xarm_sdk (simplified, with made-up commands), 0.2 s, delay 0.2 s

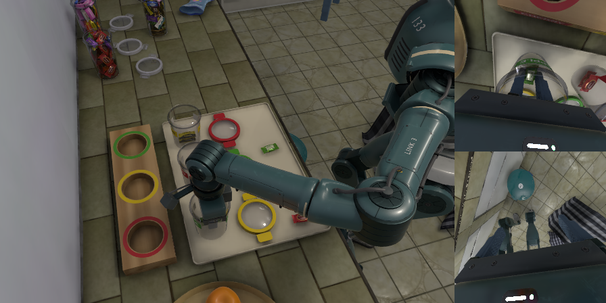R 371 -190 194, 0 0 -100, 0 -100 0, 110. L 374 557 46, 0 0 -100, 67 -74 0, 22. Base. Camera 146 897 772, 31 -56 -77, -88 -48 0
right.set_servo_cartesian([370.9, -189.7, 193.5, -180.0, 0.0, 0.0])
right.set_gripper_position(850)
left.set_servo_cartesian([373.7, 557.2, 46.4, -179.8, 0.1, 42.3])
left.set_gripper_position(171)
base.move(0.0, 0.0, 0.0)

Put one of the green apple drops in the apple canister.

left.set_gripper_position(257)
base.move(0.0, -0.1, 0.0)
